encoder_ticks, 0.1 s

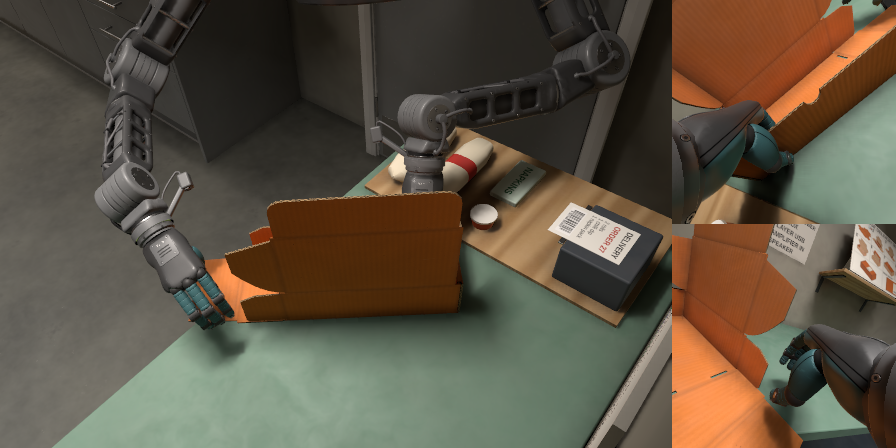R joints 14 45 -15 92 80 -41 -22, 602 -296 882, 23 39 -89, 86 34 37, 42, tips 15 18 125, 21 75 125, 4 75 125, -13 75 121. L joints 38 26 -66 109 18 -81 58, 480 17 837, -5 0 -100, -98 18 5, 0, tips 15 -36 124, 21 -49 125, 5 -48 123, -13 -47 122. Torso joints 355. Base. Camera 1120 -81 1608, -67 -3 -74, 5 100 -8
2206,2563,1874,3094,2962,1583,1801,42,15,18,125,21,75,125,4,75,125,-13,75,121,2485,2347,1301,3283,2247,1131,2706,0,15,-36,124,21,-49,125,5,-48,123,-13,-47,122,355,0,0,2048

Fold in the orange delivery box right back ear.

2212,2544,1852,3097,2924,1594,1828,42,15,18,124,21,75,125,4,75,126,-12,74,121,2480,2346,1295,3276,2244,1135,2705,0,20,-72,106,19,-28,114,4,-43,120,-13,-47,121,354,0,0,2048
